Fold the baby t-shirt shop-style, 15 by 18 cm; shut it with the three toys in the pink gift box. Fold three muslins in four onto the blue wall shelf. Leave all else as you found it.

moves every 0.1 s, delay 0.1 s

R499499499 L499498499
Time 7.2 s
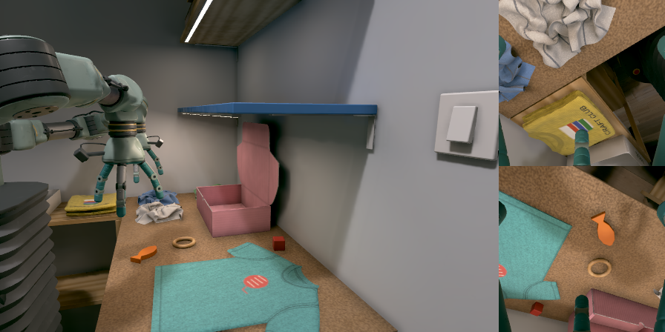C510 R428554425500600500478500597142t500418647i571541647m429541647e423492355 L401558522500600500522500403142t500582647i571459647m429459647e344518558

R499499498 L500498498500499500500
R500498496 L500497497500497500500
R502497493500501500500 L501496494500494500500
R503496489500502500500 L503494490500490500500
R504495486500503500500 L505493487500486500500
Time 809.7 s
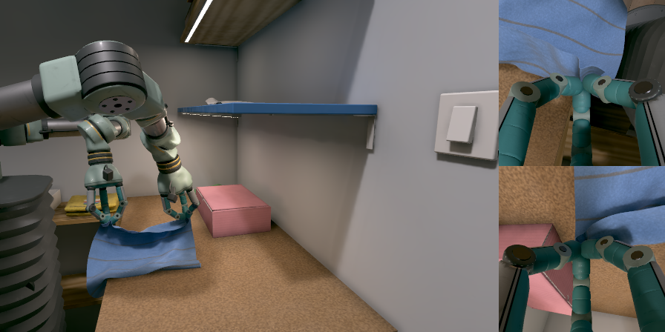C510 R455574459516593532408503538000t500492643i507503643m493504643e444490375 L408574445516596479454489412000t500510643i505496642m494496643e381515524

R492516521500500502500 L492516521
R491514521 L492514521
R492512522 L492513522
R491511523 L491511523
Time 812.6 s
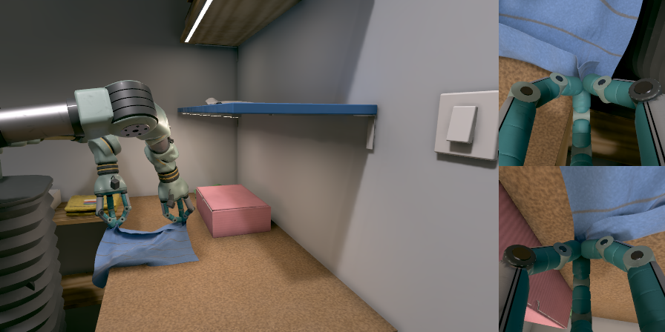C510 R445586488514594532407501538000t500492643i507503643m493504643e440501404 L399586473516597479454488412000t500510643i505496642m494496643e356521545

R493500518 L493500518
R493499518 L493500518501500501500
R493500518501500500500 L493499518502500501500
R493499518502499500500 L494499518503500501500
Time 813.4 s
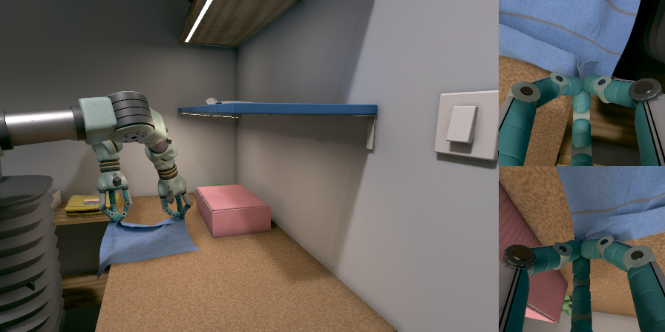C510 R441587502514593534407500538000t500492643i507503643m493504643e434505416 L394586488514598484454492411000t500510643i505496642m494496643e343519551

L499499503502500500500
hold
hold
hold
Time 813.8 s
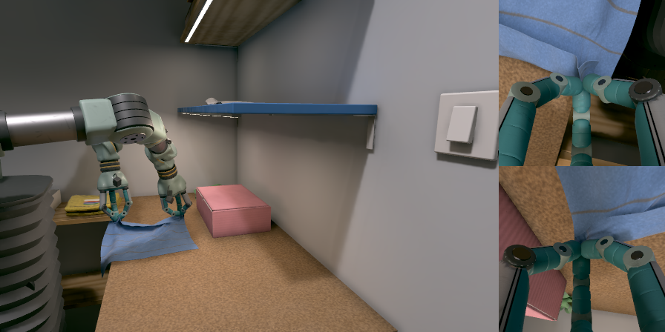C510 R441587504514593535407500537000t500492643i507503643m493504643e433506417 L394587489514598486454493411000t500510643i505496642m494496643e342518552

hold
hold
R500498497 L500498497
R501496494 L501497494
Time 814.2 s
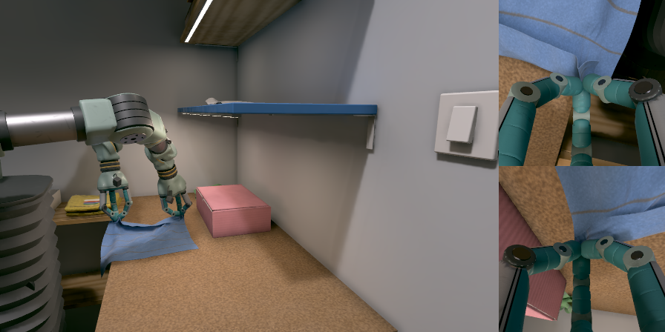C510 R440587504514593535407500537000t500492643i507503643m493504643e433506417 L394587489514598486454493411000t500510643i505496642m494496643e342518552

R502494489499500500500 L502494489499500500500
R504493484 L504493485
R505492480 L505492481498500500500
R506492478499500500500 L506492478498500499500
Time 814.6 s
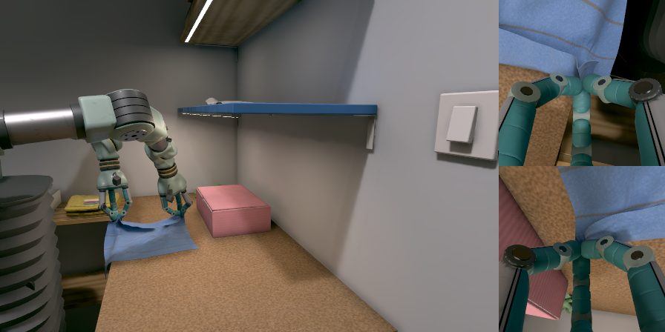C510 R442585499514593534407500537000t500492643i507503643m493504643e435504413 L395585484514598484454492411000t500510643i505496642m494496643e347518550

R507492477498500500500 L506492476497500499500
R506492476 L507492476496500499500
R506493476 L507493476496500499500
R507493476499501500500 L507494476
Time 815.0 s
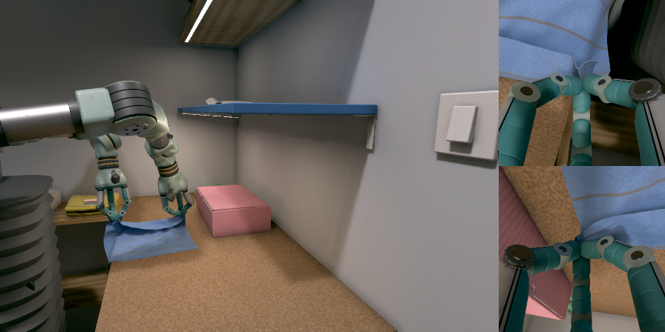C510 R444583491513594532407501537000t500492643i507503643m493504643e438501408 L398582477515597480454489412000t500510643i505496642m494496643e351518548

R507494476 L507494476
R507494475 L507495476
R507495475 L507495476
R507495475 L507495476
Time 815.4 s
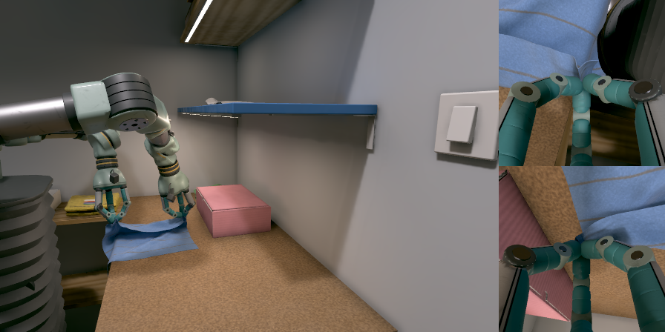C510 R447581482514594531408501538000t500492643i507503643m493504643e441498400 L400581468515597479454488412000t500510643i505496642m494496643e359518543

R506498476e506497479 L506497476
R506501476e505497481 L506500476
R506505477 L506505476
R506507477 L507508477
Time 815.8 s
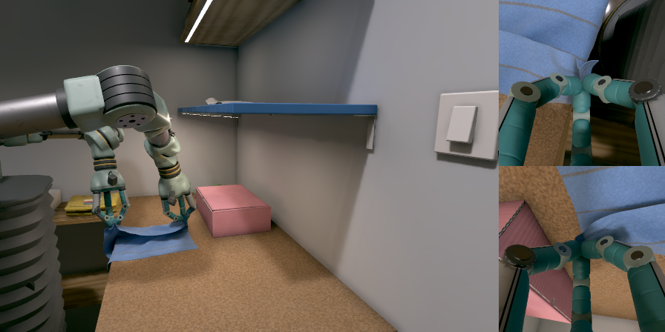C510 R450581473514594531407501538000t500492643i507503643m493504643e443496391 L403580459515597479454488412000t500510643i505496642m494496643e368519537

R506510478 L506511479
R506511480 L506511480
R505512483 L504512483
R503512486 L503512486
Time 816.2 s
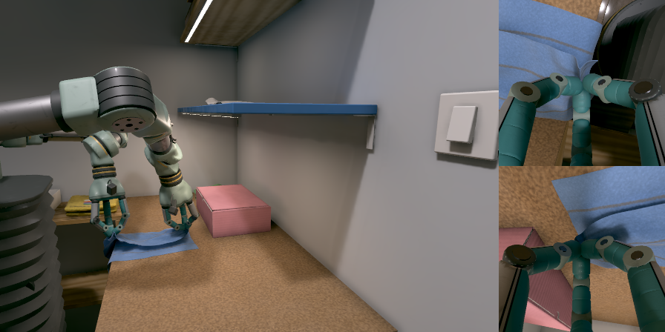C510 R453585466514594531407501538000t500492643i507503643m493504643e445497384 L406585451515597479454488412000t500510643i505496642m494496643e375522530

R502509490 L502509490
R501505494 L501505494
R499502497 L500502497
hold
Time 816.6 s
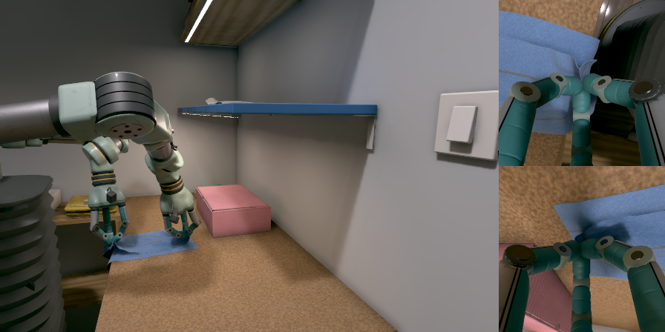C510 R454589462514594531408501538000t500492643i507503643m493504643e446500381 L407588447515597479454488412000t500510643i505496642m494496643e378525527

hold
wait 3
R499499501
L498499500
hold
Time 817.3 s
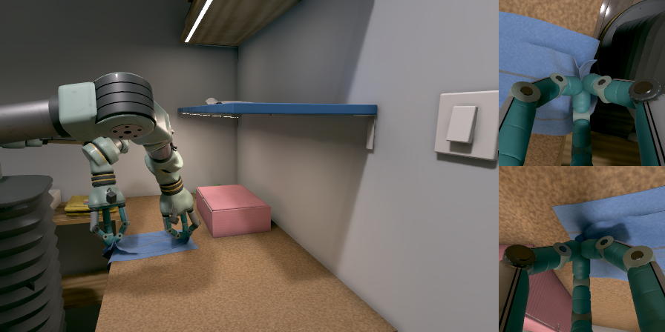C510 R454589462514594531408501538000t500492643i507503643m493504643e446500381 L407589447515597479454488412000t500510643i505496642m494496643e379525526

L499499500
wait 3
R500501497 L500501497
R501503494 L501503494
R501504492500499501500 L501505492
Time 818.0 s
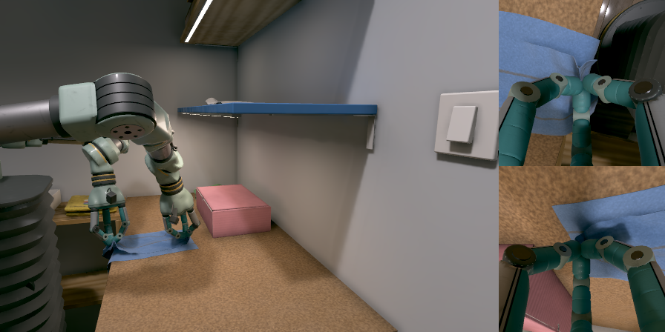C510 R454589462514594531407501538000t500492643i507503643m493504643e446501381 L407589447515597479454488412000t500510643i505496642m494496643e379526526

R502504492 L502505492
R502505492500500502500 L502505492
R502505492 L502505493
R502504493500500501500 L501505493
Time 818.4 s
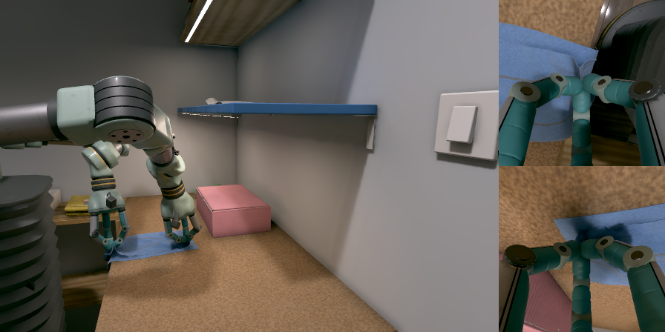C510 R455591459512594531407499537000t500492643i507503643m493504643e447502379 L408591444515597479454488412000t500510643i505496642m494496643e381527524

R501504493 L501504493
L500502495
R499501498 L500500498
hold
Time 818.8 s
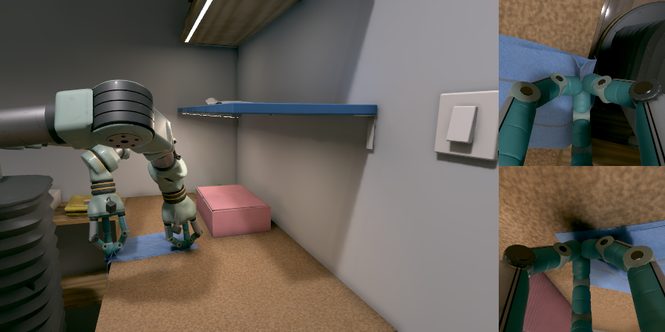C510 R456593457511594531407498537000t500492643i507503643m493504643e447504376 L409593442515597479454488412000t500510643i505496642m494496643e382529521

R499499500
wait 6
Rt500512494i483491488m517491488 Lt500487493i485510489m516510488
Rt500509496i486493491m514492491 Lt500490495i488509492m514508491
Rt500508496i487494492m513493492 Lt500491496i490508493m512507492
Rt500501499i495498497m505497497 Lt500497499i498503498m504503497
R499498500t500492502i506505502m494504502 Lt500507502i509497503m493496502
R499497500t500489503i510507503m490506503 L499498500t500510503i512495504m489494504
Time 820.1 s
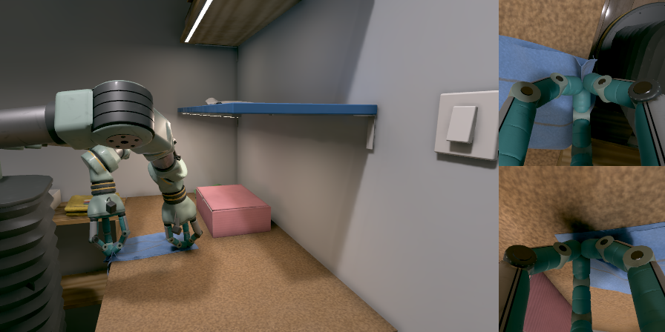C510 R456593457511594531407499537001t500491643i507503643m492504643e447504376 L409593442515597479454488412000t500510644i505495643m494496643e382529521

R499496500t500485504i514510504m487508504 L499497500t500514503i515492504m486492504
R499495499t500491502i510506502m491505502 L499496500t500508501i510495502m491495502
R499493499t500493501i507504501m493504501 L499494499t500507500i507496500m493496500
R498490500t500497500 L498492499i504498500
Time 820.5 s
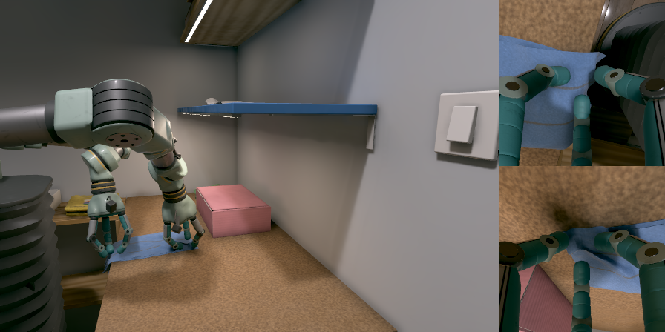C510 R456592457511594531407499537030t500477647i520512647m480511647e447503376 L409592442515597479454488412029t500523647i519489647m481489647e382528521

R496486499499500500500t500496500i504502500m496503500 L497486500t500505500i504497500m495497500
R493480497497500500500 L496480501502500501500t500503500
R490475496495501499500t500497500i503502500m497502500e495477506 L496474502504500501500t500503500i503498500m497498500
R487472495493501499500e493473509 L496470502507500501500m498499500
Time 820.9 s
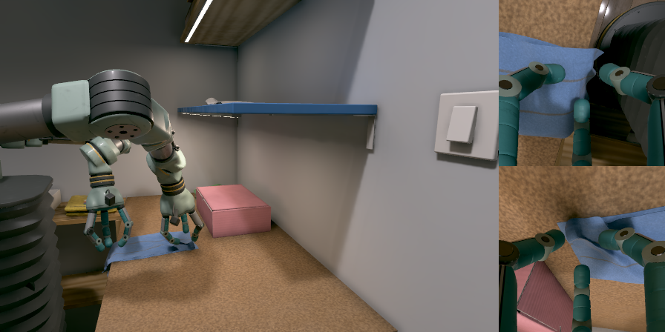C510 R454587456511595529407499537039t500472647i524514647m476514647e446500376 L408587442515597481454489412039t500528646i524486646m476486646e383525522

R486475494493500499500t500498500i502501500m498501500e493475509 L496472503507500501500t500502500i502499500
R489481495495500499500 L497478502505500502500t500501500
R493488497497500499500 L498486501503500501500
R496494499
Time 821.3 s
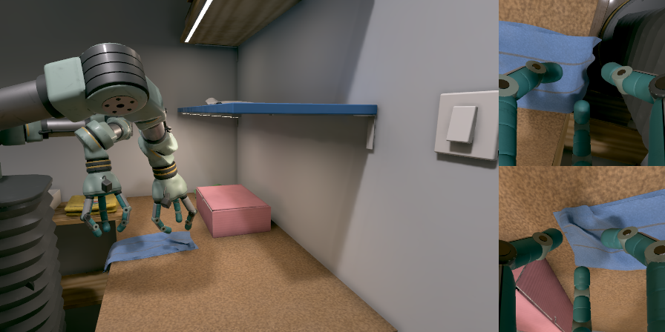C510 R450578454513597522407504538043t500470647i526515647m474515647e444490378 L407578443513598488454495411043t500530646i526485646m475485646e385514519

hold
L499499500
hold
B499500500
B493502498
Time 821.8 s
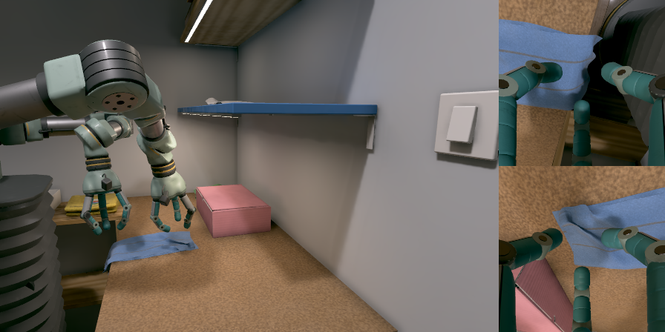C510 R450578454513597521408504538044t500470647i526515647m474515647e443489378 L407577444513599489454496411043t500530646i526485646m475485646e386513518

B482505494
B468509489
B456513485
B447515482
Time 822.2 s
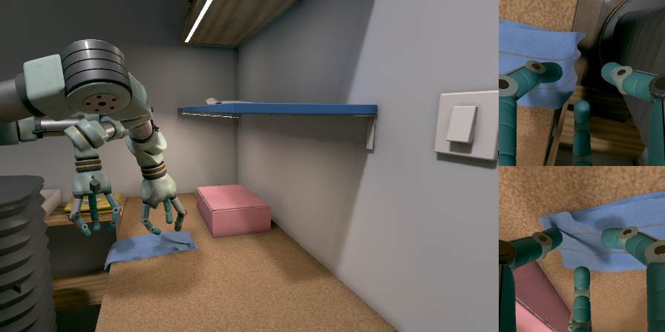C510 R439578448513597521409504540044t500470647i526515647m474515647e430488373 L396577439512599488452496412043t500530646i526485646m475485646e376512514

B442516481
B441517480
B443517481
B447516482
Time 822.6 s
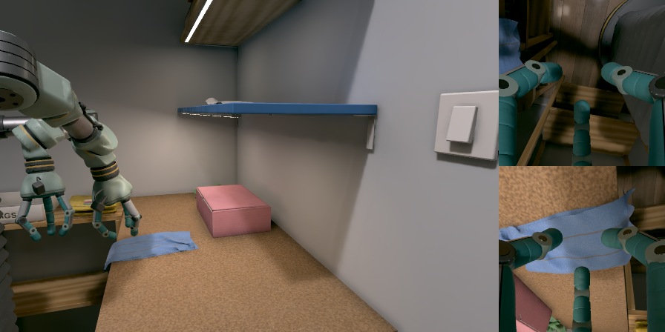C510 R414577437515597520411504546044t500470647i526515647m474515647e401489363 L370577431512599488447496416043t500530646i526485646m475485646e356513507

B454514485
B464510488
B477506492
B490503496
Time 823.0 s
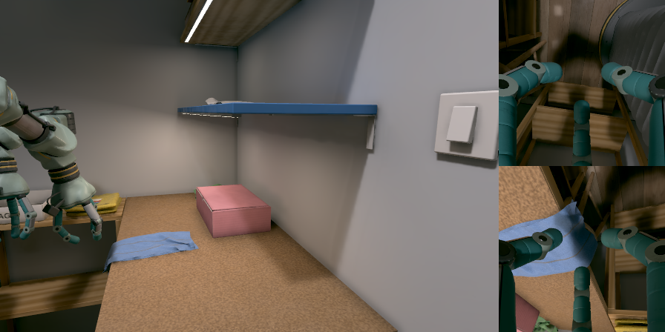C510 R398577432516597519413505549044t500470647i526515647m474515647e385489359 L355576427512598487444496417043t500530646i526485646m475485646e344513504

hold
hold
hold
hold
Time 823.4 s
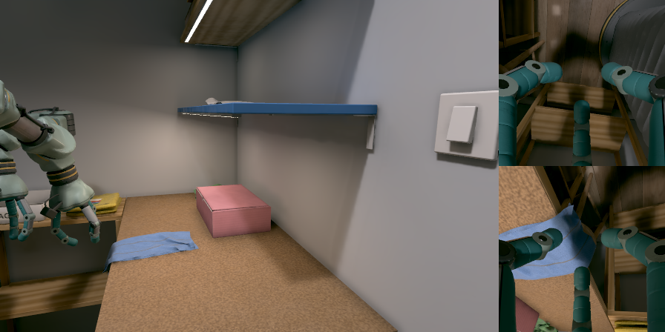C510 R399579432515597519413504549044t500470647i526515647m474515647e382489358 L356577427511599487444496418043t500530646i526485646m475485646e342513504

hold
hold
hold
hold
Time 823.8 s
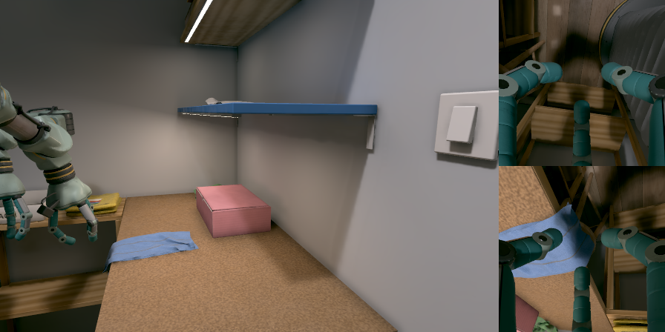C510 R398578431516597519413504549044t500470647i526515647m474515647e382488357 L354577427512599487443496418043t500530646i526485646m475485646e343513503

R499499500500498499500 L500499501
R497497499500496499500t500499500i501500500m499500500 L499498503499499499500
R496496499501492497500 L500496505499498498500
R496496499501489496500t500498500i501501500m499501500 L502496508498497497500
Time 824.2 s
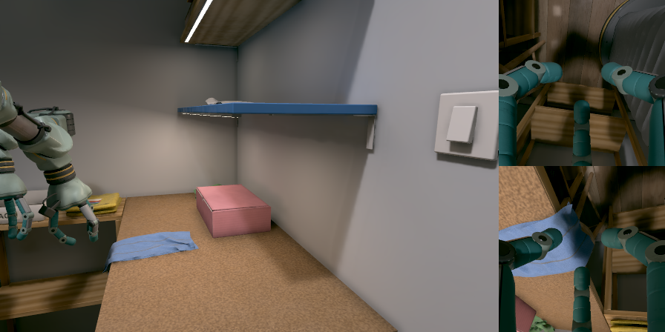C510 R398578431516597520411505546045t500470647i526515647m474515647e382488357 L355577427512598487444496417043t500530646i526485646m475485646e342513504

R496496498501485495500i501501500 L503495510497496496500
R495496498501483495500i501501500m499501500 L504495512497496495500t500501500i501500500m499499500
R495496498501482494500i501501500 L504495513497495495500
R495496498501482493500t500499500i502501500m498501500 L504495512497495495500
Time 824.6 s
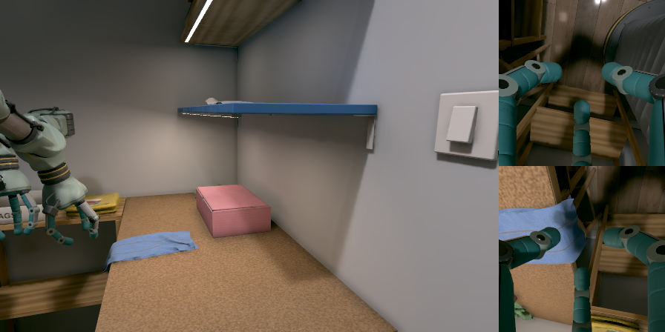C510 R397576431518595525405510528047t500468647i527516647m473516647e382488354 L357575431518597484448496415044t500530646i526485647m474485646e339513509

R496496498501482493500 L504495512497495496500
R496496498501482493500t500498500 L504494512496496496500t500501500i501499500m499500500
R496496499501482492500 L504494511496496496500
R496496499501482492500t500498500i501501500m499501500e498496496 L505495511496496495500
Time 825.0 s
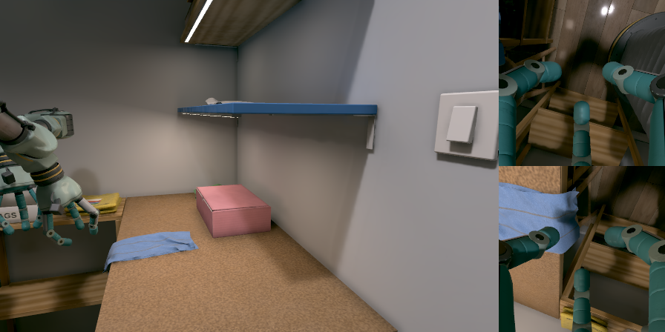C510 R396575430520593530402519505051t500467647i529517647m471517647e381487351 L359573436524595481453494412046t500531646i527485647m473485647e335514515

R496495499500482492500 L505495511497495495500
R497495499500483492500i502501500m498501500 L505495511497495496500m499499500
R497496498500483491500 L505495510497495496500
R497496498501483491500t500498500 L505495510496496496500
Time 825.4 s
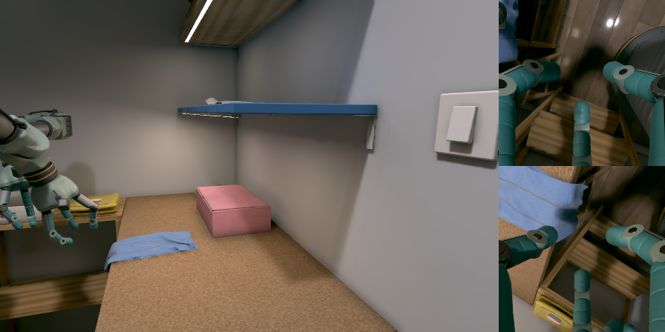C510 R395574430522591536406530482054t500465647i530518647m470518647e380485349 L361572440531593478458493409047t500532646i527484647m473484647e331515521

R497496499501483491500m499500500e500503492 L505495510496496496500
R497496499500483491500i501501500m498501500e502509489 L505495509496496496500t500501500i501500500
R498496499500483490500e501507491 L505496509496496496500
R499496499500484490500t500499500i502501500 L505496508496496495500
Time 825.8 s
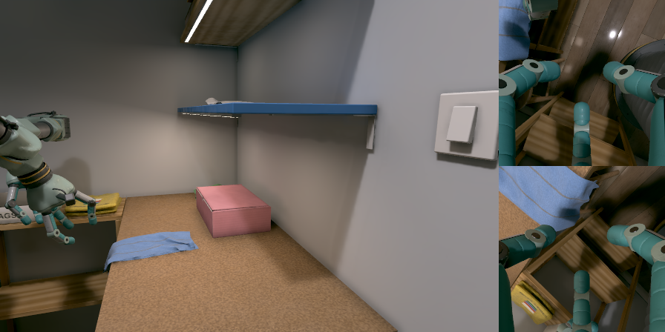C510 R394573430524588541417541461057t500463647i531518647m468518647e380485345 L364570444537590475463490408048t500532647i528484647m472484647e326517526

R498496499500484490500 L505496508496496495500
R498495500500484489500t500498500i502501500m499501500 L505495508496495496500t500501500i501499500m499500500
R499495499500484489500e500504492 L506495508496495496500
R499496499500484489500t500498500m498501500e501508491 L506495507496496496500
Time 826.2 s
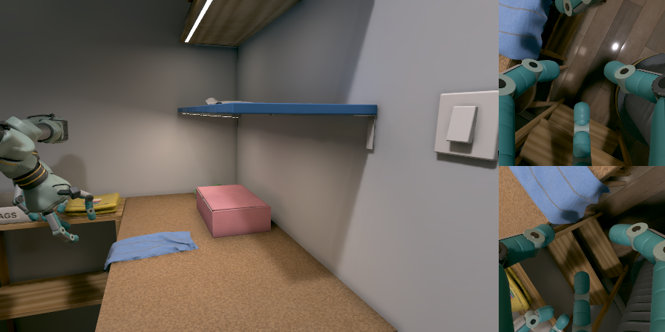C510 R394571430527584547434551445060t500462647i533519647m467519647e380485342 L366569447544586473468487406050t500533647i529484647m472484647e322519530

R499497500500484489500e501508492 L506496507496496496500
R499496501500484488500t500498500i502501500e501508493 L505496507495496496500m499499500
R499496501499484488500e502511491 L505495507495496496500
R499496501499485488500m498501500e502512491 L506495507495496496500
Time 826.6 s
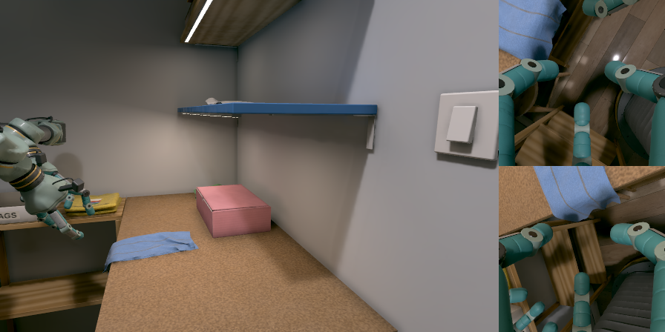C510 R394570431528580552455559433063t500460647i534520647m466520647e380488339 L369568450549582470472483406051t500533647i529483647m471483647e318521533

R500496501499486488500e501508494 L506496507496496496500
R500496502500486487500t500498500i502501500e501508494 L506496507496496496500t500501500i501500500
R500496502499485487500e501510494 L506495507495496496500
R500496502499485487500m498501500e502514491 L506496506495496496500
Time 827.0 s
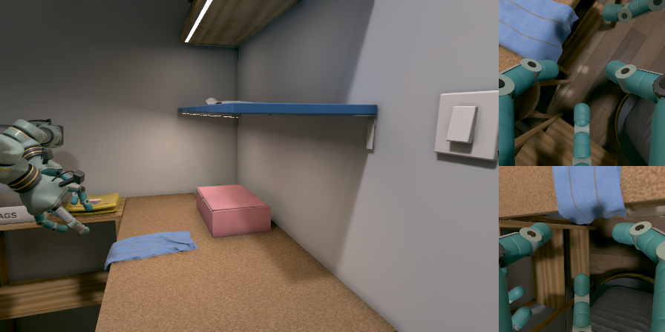C510 R395569431531576557479564426067t500459647i536521647m464521647e380491336 L372566452555577468476478405052t500534647i529483647m470483647e314524536

R501496502499486487500 L506496506495496496500
R501496503499486486500t500498500i501501500 L506495506495497496500t500501500i500499500m499500500
R501496503499487486500e501511495 L506496506495497496500
R501496503499487486500i502501500m498501500e501515493 L506496506495496496500
